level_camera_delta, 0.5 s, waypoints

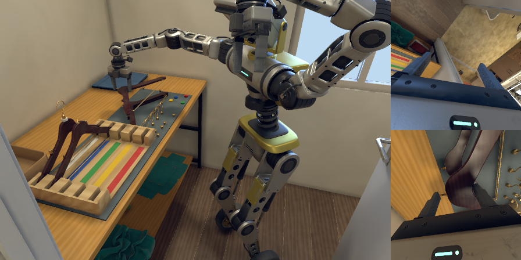R -386 634 1340, -1 100 0, 96 1 -29, 78. L 120 236 612, -4 92 -39, 24 -37 -90, 110. Base. Camera 1166, 0 56 83, 100 0 0

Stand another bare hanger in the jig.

R498415325512500539490 L500500500
